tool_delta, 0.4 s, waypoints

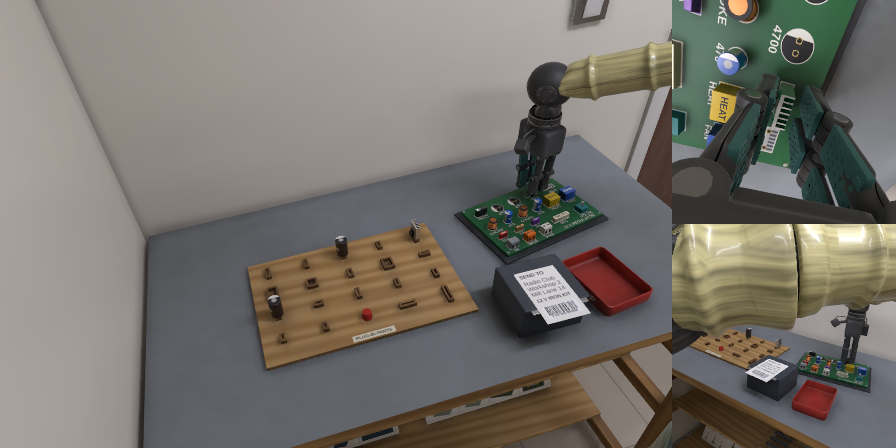R 375 713 921, 1 100 0, -42 0 91, 21. Base. Camera 766, -6 65 75, 100 9 0

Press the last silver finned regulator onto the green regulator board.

R501500490500500500501 B500500500
